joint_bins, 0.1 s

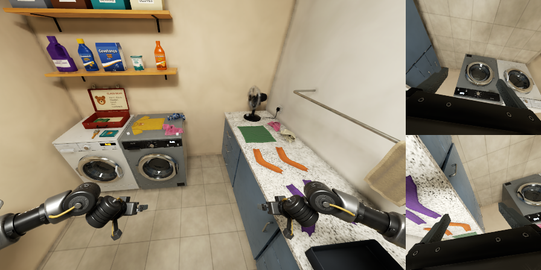R joints 42 56 -64 122 -64 -53 132, 469 -329 418, 50 0 -87, 0 100 0, 110. L joints 42 57 -64 122 -63 -53 132, 467 330 417, 50 0 -86, 0 100 0, 110. Torso joints 941. Base. Head 0 35. Camera 137 -1 1067, 82 0 -57, 0 -100 0

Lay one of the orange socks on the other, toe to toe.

128 128 128 129 128 128 129 255 128 128 128 129 128 128 129 255 128 153 128 131 128 128
